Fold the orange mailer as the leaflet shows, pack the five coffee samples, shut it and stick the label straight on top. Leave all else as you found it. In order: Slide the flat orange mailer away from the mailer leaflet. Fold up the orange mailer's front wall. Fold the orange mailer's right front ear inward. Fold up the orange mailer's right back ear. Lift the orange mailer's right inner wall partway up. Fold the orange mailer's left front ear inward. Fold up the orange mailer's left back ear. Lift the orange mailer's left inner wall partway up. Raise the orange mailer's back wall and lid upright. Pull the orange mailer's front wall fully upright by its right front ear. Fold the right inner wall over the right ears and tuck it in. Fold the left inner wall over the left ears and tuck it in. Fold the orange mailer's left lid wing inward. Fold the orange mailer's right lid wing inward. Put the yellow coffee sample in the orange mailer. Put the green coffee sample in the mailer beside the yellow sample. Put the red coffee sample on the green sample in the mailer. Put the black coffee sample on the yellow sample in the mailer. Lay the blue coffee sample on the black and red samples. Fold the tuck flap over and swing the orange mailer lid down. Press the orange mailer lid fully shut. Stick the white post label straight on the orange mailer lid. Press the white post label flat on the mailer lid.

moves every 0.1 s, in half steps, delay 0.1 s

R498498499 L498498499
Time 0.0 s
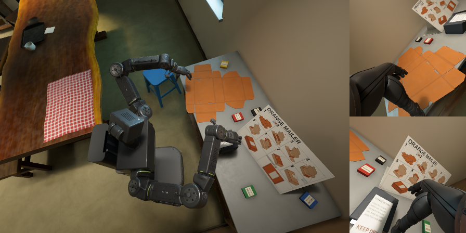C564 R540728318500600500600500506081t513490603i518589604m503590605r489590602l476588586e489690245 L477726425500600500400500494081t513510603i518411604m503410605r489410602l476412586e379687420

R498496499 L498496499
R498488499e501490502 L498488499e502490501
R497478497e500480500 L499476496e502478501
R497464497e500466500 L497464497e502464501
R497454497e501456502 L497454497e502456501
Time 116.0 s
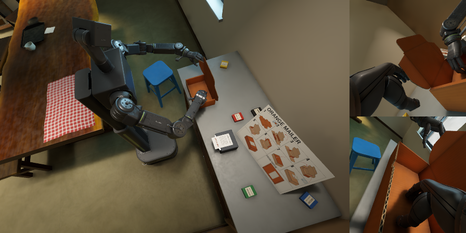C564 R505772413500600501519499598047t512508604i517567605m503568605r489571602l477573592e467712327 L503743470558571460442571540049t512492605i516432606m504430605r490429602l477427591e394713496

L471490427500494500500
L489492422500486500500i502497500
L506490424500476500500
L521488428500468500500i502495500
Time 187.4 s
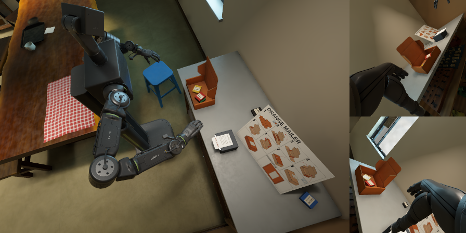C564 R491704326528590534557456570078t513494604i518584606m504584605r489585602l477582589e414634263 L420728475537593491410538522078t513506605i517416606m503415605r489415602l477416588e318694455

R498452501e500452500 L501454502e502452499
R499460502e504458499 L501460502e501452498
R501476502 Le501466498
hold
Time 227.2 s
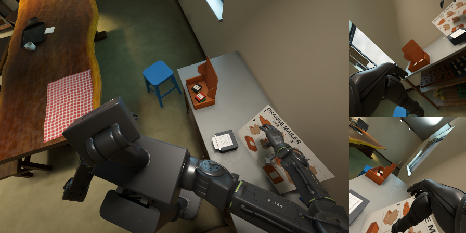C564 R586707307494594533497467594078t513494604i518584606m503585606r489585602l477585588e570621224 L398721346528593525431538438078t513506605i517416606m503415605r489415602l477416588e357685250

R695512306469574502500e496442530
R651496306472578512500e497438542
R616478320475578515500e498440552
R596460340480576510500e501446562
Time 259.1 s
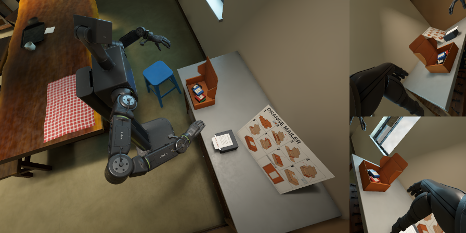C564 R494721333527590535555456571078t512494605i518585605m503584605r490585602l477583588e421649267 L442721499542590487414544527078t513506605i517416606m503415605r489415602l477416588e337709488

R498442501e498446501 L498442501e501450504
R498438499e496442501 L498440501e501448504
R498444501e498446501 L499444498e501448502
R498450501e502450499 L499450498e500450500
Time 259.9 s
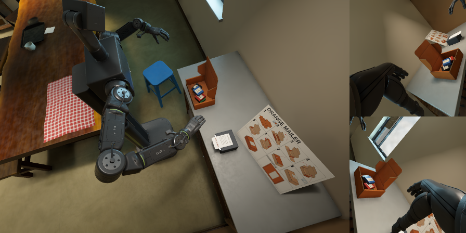C564 R494705333526590535555456571078t512494605i518585605m503584605r490585602l477583588e421633267 L442705499542590487414544527078t513506605i517416606m503415605r489415602l477416588e337693488

R498498499
hold
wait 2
R503498503
R516500514499500496500
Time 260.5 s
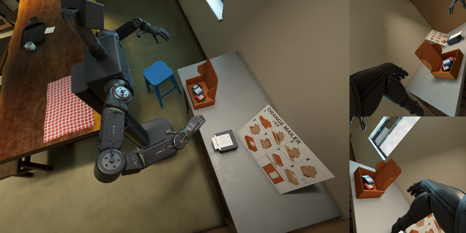C564 R494705333526590535555456571078t512494605i518585605m503584605r490585602l477583588e421633267 L441705499542590487414544527078t513506605i517416606m503415605r489415602l477416588e337693488

R539504537498502492500
R568504566497504488500
R592502597496506487500
R605496622498512486500
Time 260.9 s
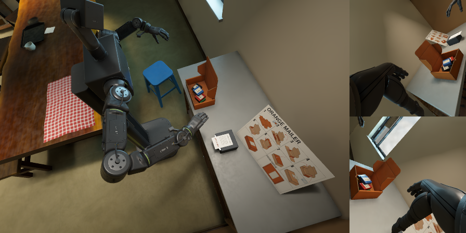C564 R502705340531589533554455571078t512494605i518585605m503584605r490585602l477583588e431641269 L441704499542590487414544527078t513506605i517416606m503415605r489415602l477416588e337693488

R605486637503516489500
R595476640506522492500e602620559
R579472627510524497500e588618569
R558476604511524503500e565612569
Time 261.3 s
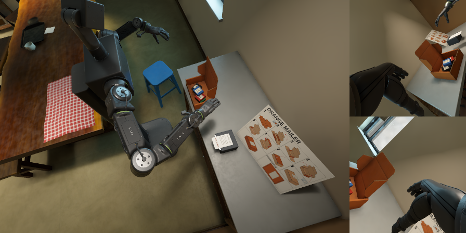C564 R520704363539587531558451565078t512494605i518585605m503584605r490585602l477583588e449661278 L442705499542590487414544527078t513506605i517416606m503415605r489415602l477416588e337692488

R539480579510520507500e544592560
R520486550508516506500e527566546
R508492527e514538527
Re505516511
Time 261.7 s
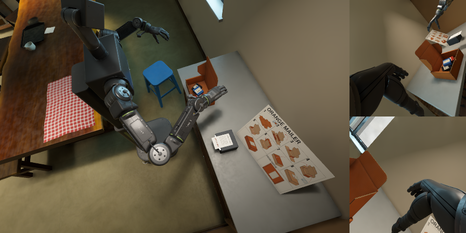C564 R527701376539587531567450556078t512494605i518585605m503584605r490585602l477583588e455673286 L442705499542590487414544527078t513506605i517416606m503415605r489415602l477416588e337693488

hold
hold
hold
L503504503498498501500
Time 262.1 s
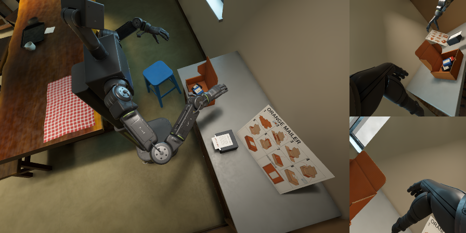C564 R527701377539587531567450555078t512494605i518585605m503584605r490585602l477583588e455673287 L442705499542590487414544527078t513506605i517416606m503415605r489415602l477416588e337693488

L513516511496494501500e518518497
L529534521492490500500e535534492
L547554526490486501500e555550489
L568574527487484504500e575560487
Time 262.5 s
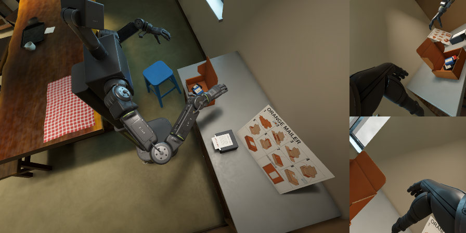C564 R527701377539587531567450555078t512494605i518585605m503584605r490585602l477583588e455673287 L446710502542590485413544521078t513506605i517416606m503415605r489415602l477416588e342697487

L590588518486484508500e600566485
L616596501484488511500e624566484
L641596477487492514500e647558482
L661586453492500517500e663544481
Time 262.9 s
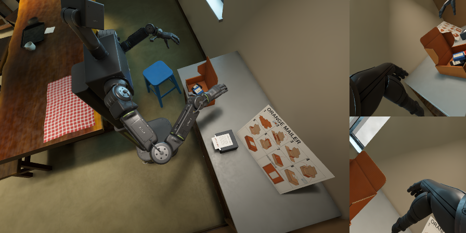C564 R527701377539587531567450555078t512494605i518585605m503584605r490585602l477583588e455674287 L465726504538590479409540510078t513506605i517416606m503415605r489415602l477416588e362708485

L674570431500506516500e673526481
L675548414507512519500e675506480
L667524408515514517500e669488480
R498498499 L652504412521516517500e657472481
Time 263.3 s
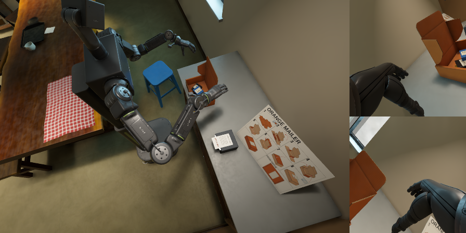C564 R528701377539587531567450555078t512494605i518585605m503584605r490585602l477583588e455673286 L495737491526594478406529516078t513506605i517416606m503415605r489415602l477416588e392711482

L630488422527516513500e638462482
L605480437527514509500e614458485
L577476456524510506500e586462486
L548480472518506503500e557470490
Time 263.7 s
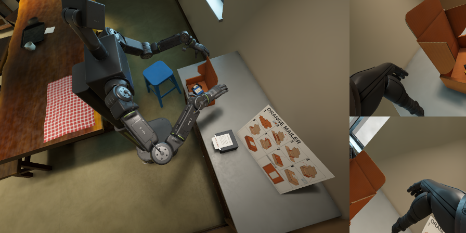C564 R528701377539587531567450555078t512494605i518585605m503584605r490585602l477583588e455673286 L515735480517598491406519528078t513506605i517416606m503415605r489415602l477416588e413704479

L523488485
hold
L500498500
L498498501
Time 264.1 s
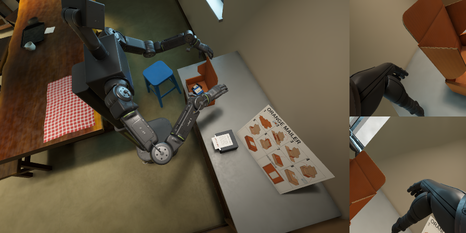C564 R527701377539587531567450555078t512494605i518585605m503584605r490585602l477583588e455673286 L518734478516599495406517530078t513506605i517416606m503415605r489415602l477416588e416702479

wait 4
L497498503
hold
hold
hold
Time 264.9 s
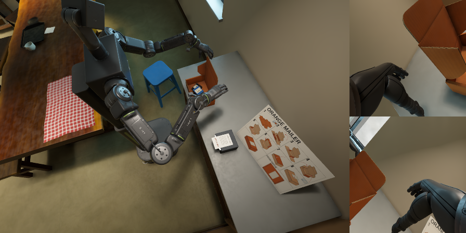C564 R528701377539587531567450555078t512494605i518585605m503584605r490585602l477583588e455673286 L518734478516598495406517530078t513506605i517416606m503415605r489415602l477416588e417702479

R503506526500504500500t500501500i500498500m500498500r499498500l500499501
R509510556500510500500t500506500i500493500m500493500r499492500l500494503
R517500584500516500500t500512500i500488500m500487500r500487500l500490503 L496500501
R521482598500518500500t500511500i500488500m500488500r500487500l500491503
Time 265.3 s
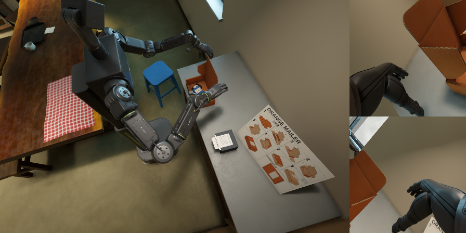C564 R529702382540587530569450552070t513497605i518580605m503580605r489580602l477580590e459680294 L518734478516598495406517530078t513506605i517416606m503415605r489415602l477416588e417702479

R521466606500520500500t500510500i500488500m500488500r500487500l500490501
R519460607500520500500t500510500i500488500m500488500r500488500l500488500
R516462610500520500500t500510500i500488500m500488500r500488500l500489500
R512468611499520498500t500510500i500489500m500489500r500490500l500490500
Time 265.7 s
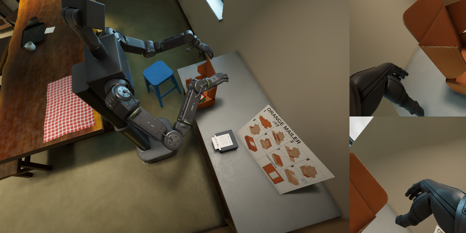C564 R533697400542587525575451544041t512511605i518564605m503564605r489564602l477565592e468687314 L518734478516598495406517530078t513506605i517416606m503415605r489415602l477416588e416702479

R507482612499522498500t500510500i500495500m500495500r500496500l500495500
R501494614499524498500t500501500m500499500r500497500l500497500e524516637
R494508614501524498500t501508498i500494499m500497499l500499500e513510636
R491516608501522498500t500503500i500499500m500498500
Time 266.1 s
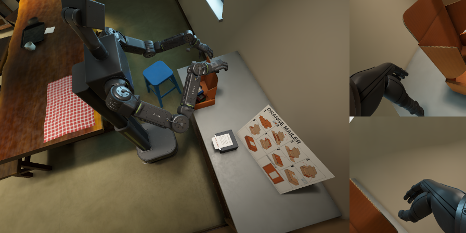C564 R535695420545587519580451534025t512519605i518557605m503557605r489557602l477558592e472691337 L518734478516598495406517530078t513506605i517416606m503415605r489415602l477416588e416703479

R494526576t501509498i500496499
R501534539499508498500t500500501i500502500
R505538511t500499500
R508538498
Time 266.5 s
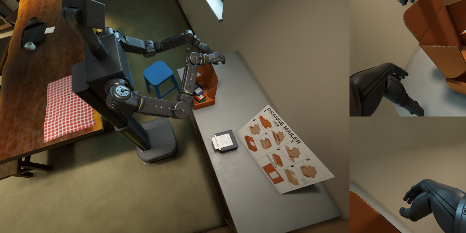C564 R535700432548587515582450527017t513525604i518554605m503555605r489556602l477558592e471692348 L518734479516598494406517530078t513506605i517416606m503415605r489415602l477416588e416702479

R505526496
R501514498
hold
hold
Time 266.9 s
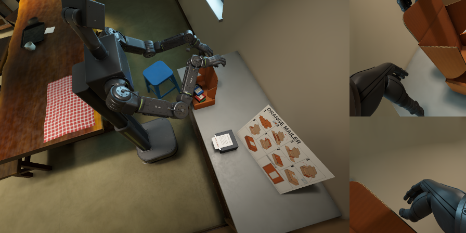C564 R536704432548586515582450527020t513523604i518555605m503555605r489556602l477558592e470693348 L518734478516598495406517530078t513506605i517416606m503415605r489415602l477416588e416702479

hold
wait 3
R499496496
hold
hold
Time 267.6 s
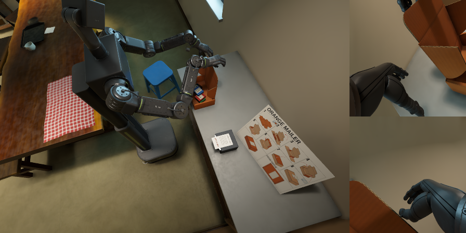C564 R536704432548586515582450527020t513523604i518555605m503555605r489556602l477558592e470693348 L518734478516598494406517530078t513506605i517416606m503415605r489415602l477416588e416702479

R497498497
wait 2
R482498495 L498498499t500495500i500502499m500506500r500505500l500501501
R467498493500498500500 L496498499t500489500i500508499m500512500r500511500l500506503
R454500490 Lt500489500i500509499m500512500r500512500l500508503
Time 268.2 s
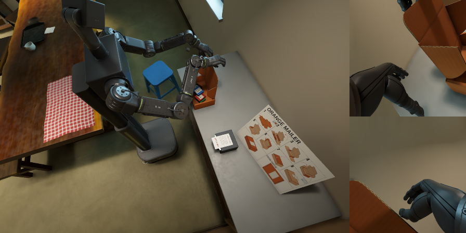C564 R535704432548586516582450527020t513523604i518556605m503555605r489556602l477558592e470694347 L518734479516598494406517530073t513504605i517418606m503418605r489417602l476416588e416702479

R451500487 Lt500490499i500511499m500512500r500512500l500510503
R448502485e491514482 L498498499t500490499i500513500m500512500r500512500l500510502
R446504484e488514480 Lt499488500i500513500m500512500r500512500l500512501
R437510484e484518480 Lt500488500i500512500m500512500r500512500l500513500
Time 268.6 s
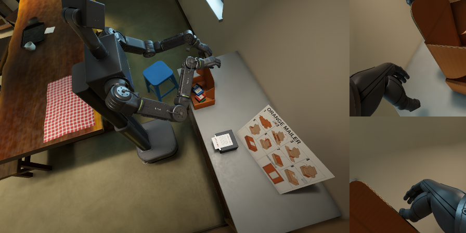C564 R526704430548586516582450528020t513523604i518556605m503555605r489556602l477558592e467697344 L517734479516598494406517530044t513490604i517433605m503434605r489433602l476429592e416703479

R431514482e478522479 Lt500490500i500510500m500505500r500505500l500511500
R426522479e467532480 Lt500497500i500504500m500505500r500505500l500504500
R430524480t499499501e455542488 Lt500497500i500503500l500503500
R451518487e461536494 Lt500497500m500502500
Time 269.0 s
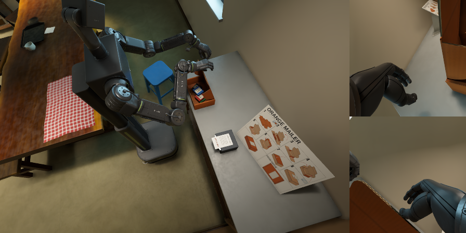C564 R515707427548586516582450528019t513524604i518556605m503555605r489556602l477558592e462702340 L518734479516598494406517530024t513480604i517443605m503443605r489442602l476440592e416703479

R475510492 Lt500495499i500503500
Lt500499500i500501500
Rt500498500 Lt500496499i500502500m500502500
Lt500500501i500499500m500501500
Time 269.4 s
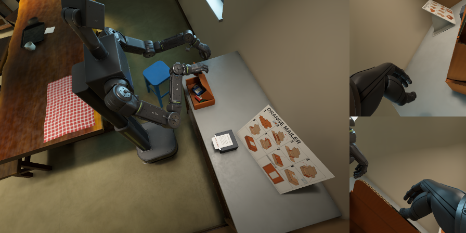C564 R510709426548586516582450528019t512524605i518556605m503555605r489556602l477558592e459705340 L517734479516598494406517530019t513477604i517445605m503444605r489444602l476442592e416702479

Lm500499500
Rt500498500 Lm500499500
Lt500501500
L497496497
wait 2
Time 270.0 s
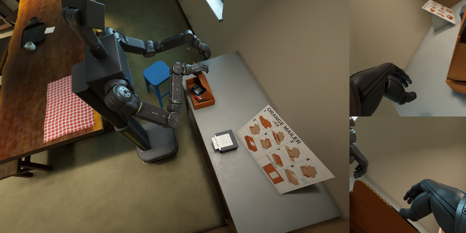C564 R510709426548587516582450528020t512523605i518556605m503555605r489556602l477558592e459705340 L517734479516598494406517530020t513477605i517444605m503444605r489444602l476442592e416703479

Rt501498500
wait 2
R475512492e471522500
R453526488e441544498
R437538482e414558497
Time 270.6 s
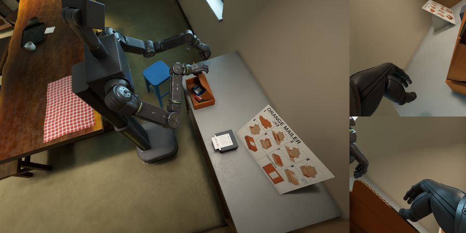C564 R508710425547587516582450528020t513523604i518556605m503555605r489556602l477558592e455708339 L518734478516598494406517530020t513477605i517444605m503444605r489444602l476442592e416703479

R434544481e404558498 L500500492
R437548482e398552498 L512506461501500498500
R439552484e405542493 L527514424499500496500
R444556485t499499500e405534493 L535518397498500494500
